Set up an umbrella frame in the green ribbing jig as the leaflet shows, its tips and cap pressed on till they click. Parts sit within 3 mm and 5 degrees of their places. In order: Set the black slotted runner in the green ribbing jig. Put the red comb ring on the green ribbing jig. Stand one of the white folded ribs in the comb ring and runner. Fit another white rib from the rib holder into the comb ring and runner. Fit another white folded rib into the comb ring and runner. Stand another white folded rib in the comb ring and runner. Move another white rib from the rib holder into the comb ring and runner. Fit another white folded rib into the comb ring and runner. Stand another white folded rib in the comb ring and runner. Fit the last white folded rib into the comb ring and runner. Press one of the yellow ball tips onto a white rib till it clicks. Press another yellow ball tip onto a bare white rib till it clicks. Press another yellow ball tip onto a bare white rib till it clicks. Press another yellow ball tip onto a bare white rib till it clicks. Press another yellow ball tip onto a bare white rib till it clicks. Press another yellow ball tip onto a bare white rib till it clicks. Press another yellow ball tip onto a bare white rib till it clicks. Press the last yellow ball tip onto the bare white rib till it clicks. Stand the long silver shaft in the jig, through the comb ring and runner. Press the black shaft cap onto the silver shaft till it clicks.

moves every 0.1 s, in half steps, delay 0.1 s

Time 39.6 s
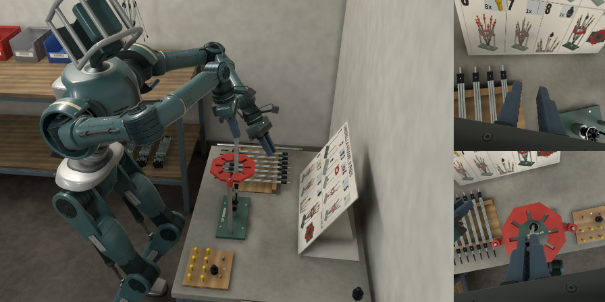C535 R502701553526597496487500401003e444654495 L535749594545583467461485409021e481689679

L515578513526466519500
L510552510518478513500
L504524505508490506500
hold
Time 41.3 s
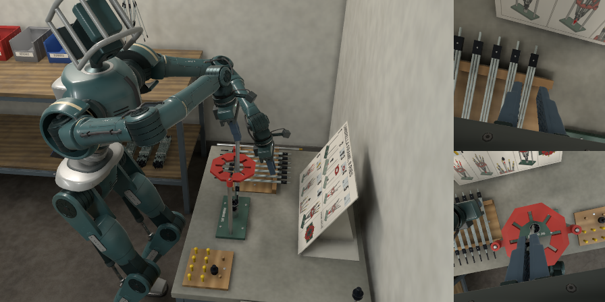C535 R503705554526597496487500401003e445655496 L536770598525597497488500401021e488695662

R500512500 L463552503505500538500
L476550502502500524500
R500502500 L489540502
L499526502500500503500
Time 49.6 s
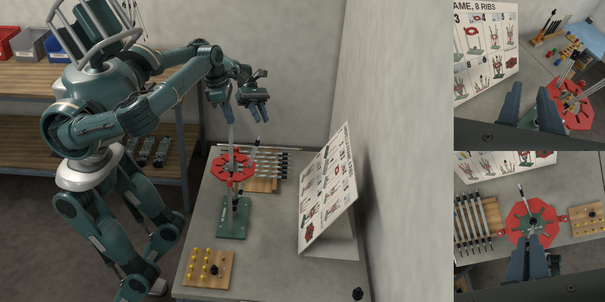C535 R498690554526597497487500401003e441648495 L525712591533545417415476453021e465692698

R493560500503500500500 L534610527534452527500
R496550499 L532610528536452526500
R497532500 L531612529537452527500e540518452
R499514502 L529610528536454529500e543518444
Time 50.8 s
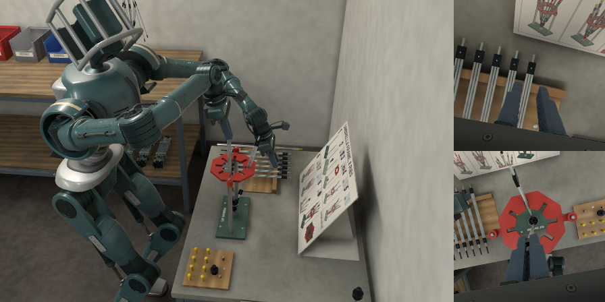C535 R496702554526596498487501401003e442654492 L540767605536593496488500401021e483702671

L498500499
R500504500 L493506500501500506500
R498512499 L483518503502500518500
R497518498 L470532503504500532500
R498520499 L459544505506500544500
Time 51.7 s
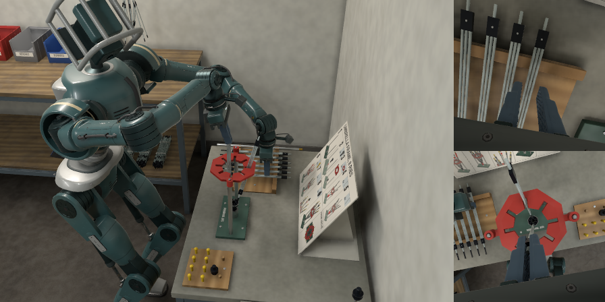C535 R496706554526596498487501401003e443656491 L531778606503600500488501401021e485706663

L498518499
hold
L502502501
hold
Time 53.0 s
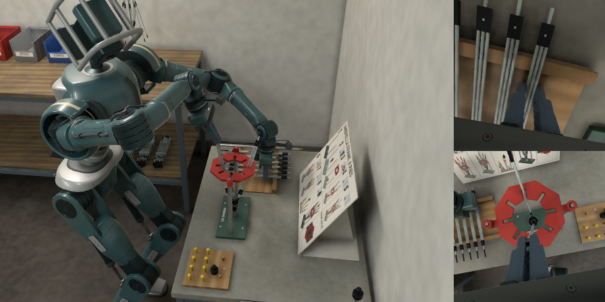C535 R487707555540592496487501401003e439652488 L530783606500600500488501401012e485708661

R472504504498500489500
R484502501499500494500
hold
R500502500
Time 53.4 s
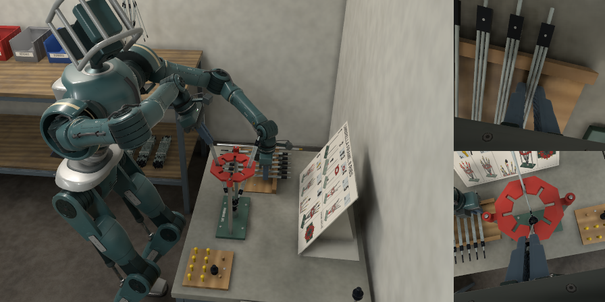C535 R481708556548587495487501401003e437651487 L530783606500600500488501401012e485708661

hold
hold
hold
R500500500500500500514 L500472500
L501440498497502498500
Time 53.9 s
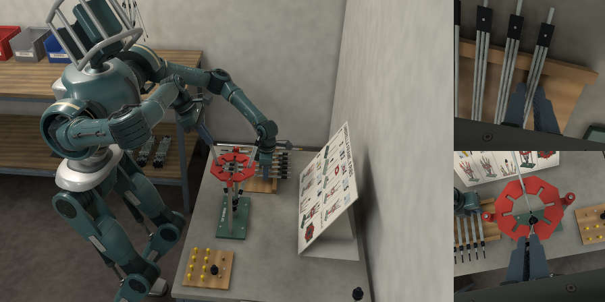C535 R481708556548588495487501401004e437651487 L530783606500600501488501401012e485708661

L501408488487512491500
R500490500 L501396478476522482500
R503446500 L502396470468530477500
R508398499499500504500 L501404464463534473500
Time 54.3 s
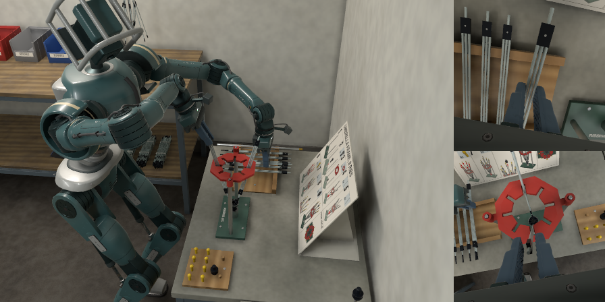C535 R481706556548588495487501401017e437651487 L531764603509599488477491403012e484702669

R518372498499500512500e479450515 L499406460459536471500
R530372497502500518500e488454526 L498406462458534470500
R538376495502502524500 L500408463459534471500
R539384494501502526500 L500408463461534469500
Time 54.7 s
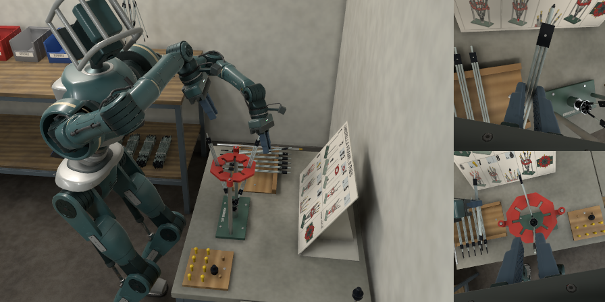C535 R485684556541591495487501401017e434642490 L530746596522590461453475416012e479698681

R535402496502500521500 L498406462461536469500e479490532
R527426497501500516500 L494404464459536471500
R515460496 L494404464459536471500
L493404465461534469500
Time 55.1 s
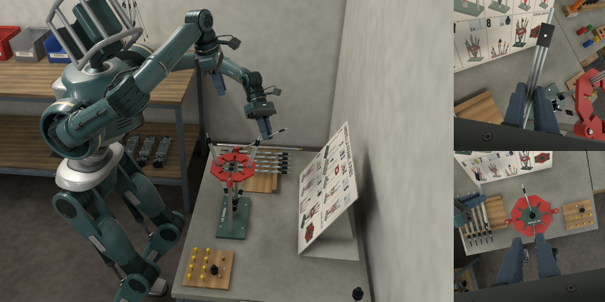C535 R492663555526596497487500401017e436636500 L530727588525569432427467440012e475696687

R501500498500500500500 L493404465461534469500
L492402467459536468500
L491402469458536470500
L488404469459536471500
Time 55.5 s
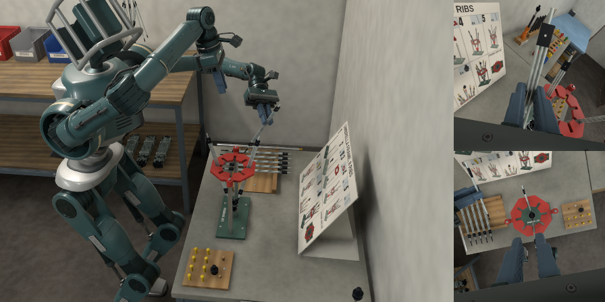C535 R492661554525597497487500401017e436635501 L528704580516537409407474474012e473699688

L481404464461536469500
L473408458462534470500
L450420446467528474500
L428436433474522478500
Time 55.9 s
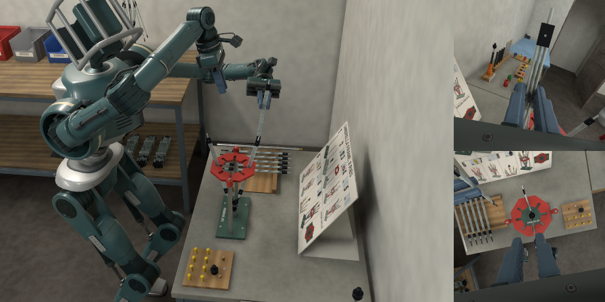C535 R493661554525597497487500401017e436636501 L523684572496509401400492503012e477707679

L411462426484514488500
L408488426494506495500
L417514437
L437530454
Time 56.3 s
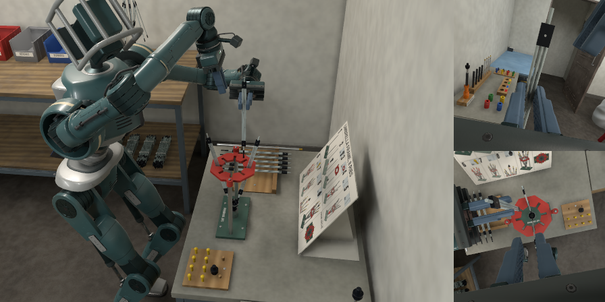C535 R492661554525597497487500401017e436636501 L505678557488500401401500512012e480710672

L464538474
L487536491
L498524499
hold
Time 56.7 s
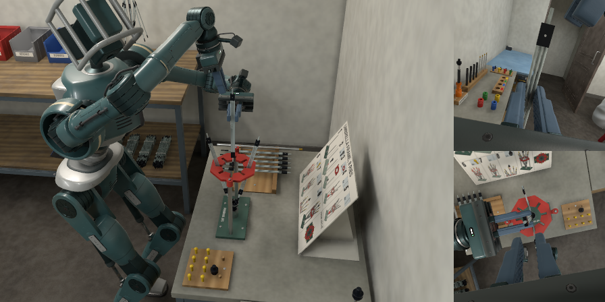C535 R493661554525597497487500401017e436636501 L499685552488500401401500512012e479713671

hold
hold
R517514497
R534530495
R538542495
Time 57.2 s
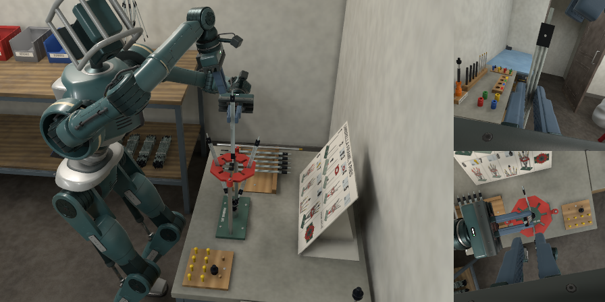C535 R493662554526597497487500401017e437636501 L498685552488500401401500512012e478713671

R530540497
R514526498
hold
hold
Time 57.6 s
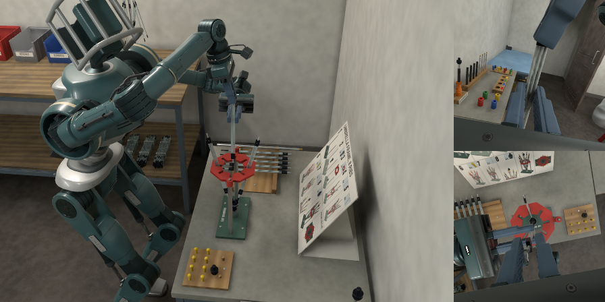C535 R500670553525597497487500401017e440640501 L499685552488500401401500512012e478713671

R500500500500500500482
hold
hold
hold
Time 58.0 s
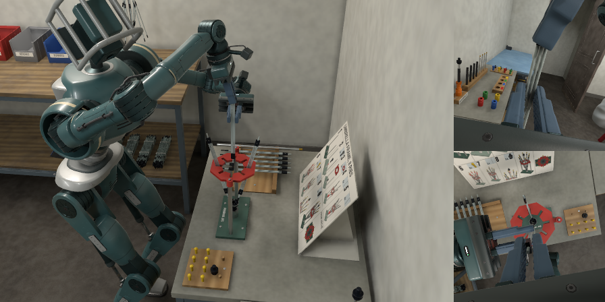C535 R500670553525597497487500401006e440640501 L499685552488500401401500512012e478713671

hold
hold
hold
hold
L500500500500500500514
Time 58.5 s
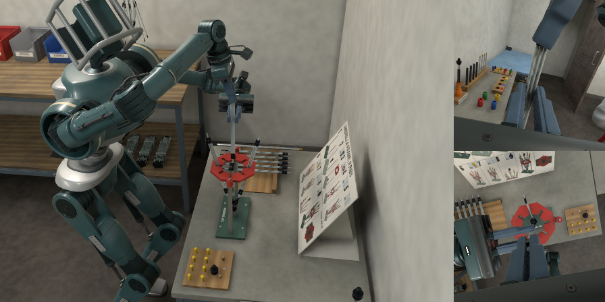C535 R500670553526597497487501401003e440640501 L499685552488500401401500512012e478714671

hold
hold
hold
L504500528
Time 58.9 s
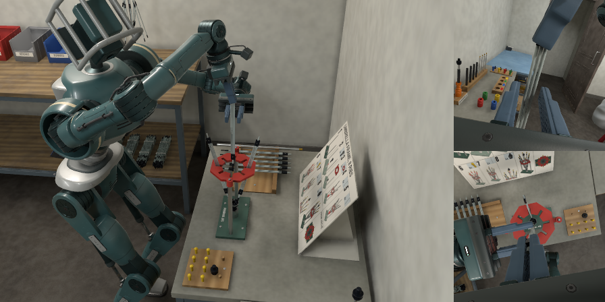C535 R500670553525597497487500401003e440640501 L499685552488500401401500512026e478714671

L511500580e468496561
L527506616505494504495
L544516620513486509500
R500508500500490500500 L561532606521474515500
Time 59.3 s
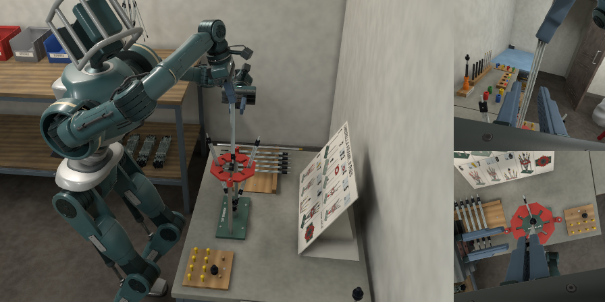C535 R500670553525597497487500401003e440640501 L501685566490501401401499510023e473713681

R501520498500470500500 L576546587528464523500
R500530497500454500500 L579562572534456527500
R500534497502450501500 L571574559534454527500
R498534499502450501500 L559588548536454526500
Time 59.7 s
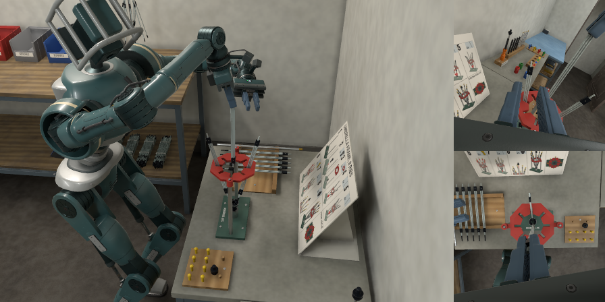C535 R500674553526597503511500401003e440643498 L518697587516524404404483480021e465702696

R500534500500450500500 L550598541537454527500
R500534500500450500500 L542604538536454529500
R500534497502450501500 L537610537536454529500
R498534499502450501500 L535612537534454527500
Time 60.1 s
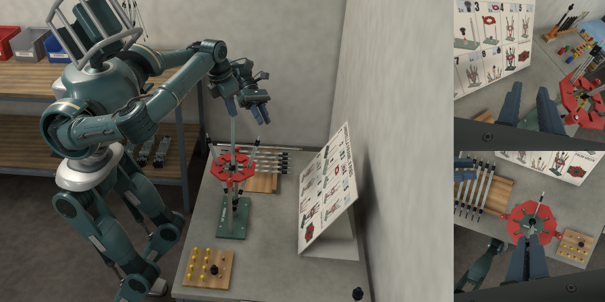C535 R500682553523597512545500411003e441650492 L528717596537552423421475445021e464695699

R498534499502448501500 L535612537537452527500
R498534499500448500500 L530612537537452527500
R500534497500450500500 L530610537537452527500
R500536497500450500500 L526614539536452529500
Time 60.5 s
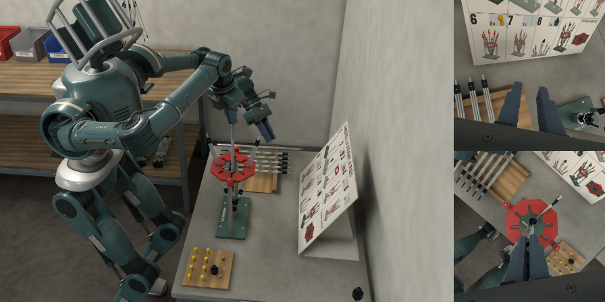C535 R499688553518596519571501430003e442657489 L534738602546573450445479419021e469699693

R498534499502450501500 L526610539536454529500
R498534499502450501500 L521598535532458523500
R498534499500450500500 L516576526526466519500
R497530498500454500500 L509550519518478513500
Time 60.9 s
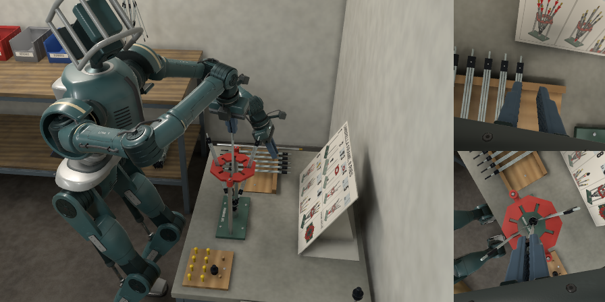C535 R499695552510596525592501460003e443664488 L539760610540590485478494403021e476706681

R497524498500462500500 L504520508508490506500
R498516499500476500500
R500506500500490500500
L500500500
